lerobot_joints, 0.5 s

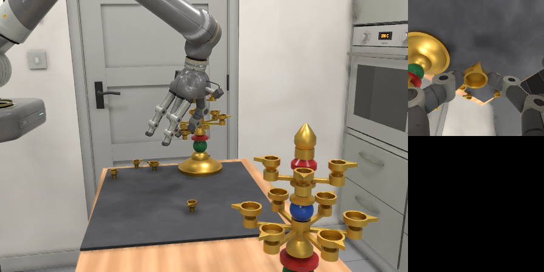R joints -4 37 -16 90 -3 81 93, 607 -23 191, -18 18 -97, -71 -70 0, 29, tips 0 -28 176, 30 95 176, 0 24 178, -30 102 173. Torso joints 840. Base. Camera 616 -1077 438, 4 97 -25, 100 -5 -2
{"j1.pos": -4.5, "j2.pos": 37.0, "j3.pos": -16.1, "j4.pos": 89.7, "j5.pos": -3.3, "j6.pos": 80.6, "j7.pos": 93.3, "grip.pos": 19, "thumb_x.pos": 0.0, "thumb_y.pos": -27.7, "thumb_z.pos": 175.6, "index_x.pos": 30.3, "index_y.pos": 95.2, "index_z.pos": 175.8, "middle_x.pos": 0.0, "middle_y.pos": 24.1, "middle_z.pos": 177.8, "ring_x.pos": -30.3, "ring_y.pos": 102.1, "ring_z.pos": 173.2, "t1.pos": 840.4, "forward.pos": 0.0, "left.pos": 0.0, "turn_left.pos": 0.0}

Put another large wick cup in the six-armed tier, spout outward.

{"j1.pos": -11.5, "j2.pos": 40.1, "j3.pos": -19.1, "j4.pos": 79.5, "j5.pos": 2.1, "j6.pos": 85.1, "j7.pos": 115.7, "grip.pos": 9, "thumb_x.pos": 0.0, "thumb_y.pos": -20.3, "thumb_z.pos": 173.3, "index_x.pos": 30.3, "index_y.pos": 94.2, "index_z.pos": 175.9, "middle_x.pos": 0.0, "middle_y.pos": 13.3, "middle_z.pos": 174.5, "ring_x.pos": -30.3, "ring_y.pos": 95.5, "ring_z.pos": 175.9, "t1.pos": 840.4, "forward.pos": 0.0, "left.pos": 0.0, "turn_left.pos": 0.0}
